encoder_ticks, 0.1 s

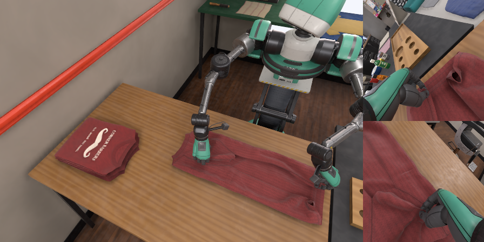R joints 93 25 -94 36 101 -65 -10, 677 -235 834, -34 -1 -94, 88 34 -33, 0, tips 15 46 122, 17 59 126, 4 56 125, -13 52 122, -27 53 109. L joints 86 26 -80 59 54 -105 114, 616 246 834, -11 -13 -98, -7 -99 14, 0, tips 18 -43 123, 17 -53 124, 7 -45 63, -10 -43 56, -22 -42 51. Torso joints 213. Base. Camera 1256 -60 1746, -60 -31 -74, -43 90 -3
3108,2331,981,2458,3198,1308,1938,0,15,46,122,17,59,126,4,56,125,-13,52,122,-27,53,109,3021,2343,1134,2725,2665,854,3347,0,18,-43,123,17,-53,124,7,-45,63,-10,-43,56,-22,-42,51,213,0,0,2048

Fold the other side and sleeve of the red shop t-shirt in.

3105,2326,982,2449,3197,1314,1934,0,19,72,107,20,38,117,5,47,120,-13,51,122,-27,54,109,3005,2380,1181,2730,2708,887,3325,0,19,-72,106,23,-24,107,7,-45,63,-10,-42,56,-21,-41,52,213,0,0,2048
